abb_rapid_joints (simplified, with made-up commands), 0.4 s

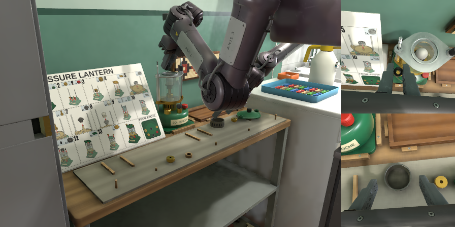R joints 47 42 -102 112 -9 -69 -72, 412 -95 69, 59 -2 -81, -3 -100 0, 71. L joints 13 1 -12 115 -57 -93 -113, 531 95 269, 58 -2 -82, -3 -100 0, 14. Torso joints 835. Base. Camera -243 740 433, 72 -61 -33, -65 -76 0
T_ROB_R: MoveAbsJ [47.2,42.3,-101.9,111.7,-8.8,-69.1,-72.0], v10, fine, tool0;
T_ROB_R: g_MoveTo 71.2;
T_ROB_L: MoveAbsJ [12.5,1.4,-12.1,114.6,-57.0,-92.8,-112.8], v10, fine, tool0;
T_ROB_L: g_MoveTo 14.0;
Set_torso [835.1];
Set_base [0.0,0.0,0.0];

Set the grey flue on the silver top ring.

T_ROB_R: MoveAbsJ [47.3,42.4,-102.0,111.9,-8.6,-69.2,-72.0], v10, fine, tool0;
T_ROB_L: MoveAbsJ [20.1,-4.9,-8.3,109.5,-56.3,-97.3,-118.7], v150, fine, tool0;
T_ROB_L: g_MoveTo 10.0;
Set_base [0.0,0.1,0.0];
